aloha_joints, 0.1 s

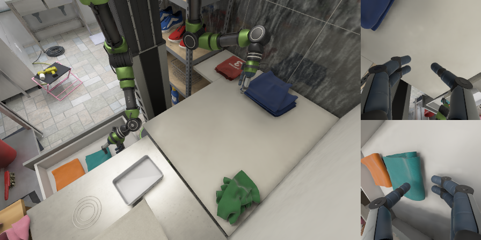R joints 28 -20 68 -89 -64 -51, 176 -461 809, -8 -52 -85, 13 84 -53, 42, tips 0 -30 146, 12 29 147, -12 29 147. L joints 16 -6 120 40 -95 125, 441 245 1095, 0 -7 -100, 65 -76 5, 40, tips 0 29 145, 12 -28 147, -12 -28 147. Torso joints 841. Base. Camera 757 -376 1710, -46 33 -82, 61 80 -2
[0.287, -0.097, 2.097, 0.694, -1.654, 2.187, 0.32, 0.000, 0.029, 0.145, 0.012, -0.028, 0.147, -0.012, -0.028, 0.147, 0.489, -0.348, 1.190, -1.545, -1.111, -0.895, 0.34, 0.000, -0.030, 0.146, 0.012, 0.029, 0.147, -0.012, 0.029, 0.147, 0.841, 0.000, 0.000, 0.000]

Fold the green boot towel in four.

[0.287, -0.097, 2.097, 0.694, -1.654, 2.187, 0.32, 0.000, 0.029, 0.146, 0.012, -0.028, 0.147, -0.012, -0.028, 0.147, 0.410, -0.368, 1.262, -1.392, -1.204, -0.955, 0.33, 0.000, -0.031, 0.145, 0.012, 0.029, 0.147, -0.012, 0.029, 0.147, 0.841, 0.000, 0.000, 0.000]
